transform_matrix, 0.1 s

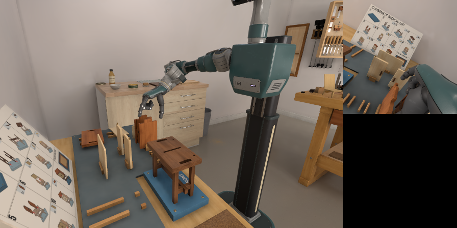R 486 -157 164, 23 18 -95, 97 -6 23, 57, tips 15 -2 124, 15 97 125, 6 44 74, -10 41 66, -21 39 59. Base. Camera 788 511 418, -49 -81 -32, -86 52 2
matrix: 0.013 0.972 0.235 0.486 0.982 -0.057 0.182 -0.157 0.190 0.228 -0.955 0.164; gripper: 0.057; thumb: 0.015 -0.002 0.124; index: 0.015 0.097 0.125; middle: 0.006 0.044 0.074; ring: -0.010 0.041 0.066; little: -0.021 0.039 0.059
base: 0.000 0.000 0.000

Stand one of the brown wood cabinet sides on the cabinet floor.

matrix: 0.013 0.971 0.237 0.486 0.982 -0.057 0.182 -0.158 0.190 0.230 -0.954 0.147; gripper: 0.058; thumb: 0.015 -0.003 0.124; index: 0.015 0.096 0.125
